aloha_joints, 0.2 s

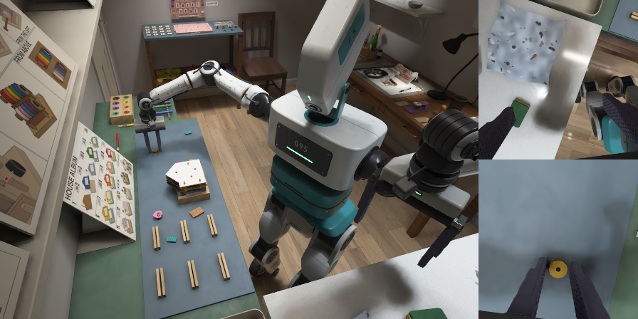R joints 38 96 -59 74 -79 71 -86, 304 -679 24, 0 0 -100, 89 -45 0, 34. L joints 12 135 21 106 -36 103 -153, 287 334 403, 0 0 -100, 0 -100 0, 128. Torso joints 380. Base. Camera 767 374 912, -53 -54 -65, -73 68 3
[0.203, 2.363, 0.363, 1.852, -0.625, 1.792, -2.672, 1.00, 0.665, 1.682, -1.033, 1.289, -1.373, 1.247, -1.507, 0.27, 0.380, 0.000, 0.000, 0.000]

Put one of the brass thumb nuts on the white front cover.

[0.203, 2.363, 0.363, 1.852, -0.625, 1.792, -2.672, 1.00, 0.665, 1.682, -1.033, 1.289, -1.373, 1.248, -1.507, 0.01, 0.380, 0.000, 0.000, 0.000]
